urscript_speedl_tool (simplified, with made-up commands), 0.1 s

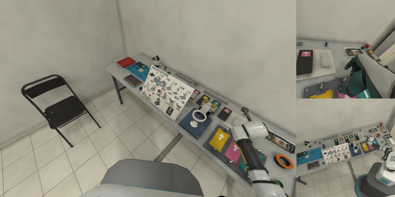R 609 647 294, 5 96 27, 99 -7 8, 30, tips 15 16 125, 15 78 125, 6 44 74, -10 40 66, -22 39 60. Base. Camera 783, 0 76 65, 100 0 0

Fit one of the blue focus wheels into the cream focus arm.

speedl(in_tool([0.001, 0.004, 0.001, 0.00, 0.00, 0.00]), a=5)
rq_move(176)
set_thumb([0.000, 0.000, 0.000])
set_index([0.000, 0.000, 0.000])
set_middle([0.000, 0.000, 0.000])
set_ring([0.000, 0.000, 0.000])
set_little([0.000, 0.000, 0.000])
set_base([-0.025, -0.111, 0.07])
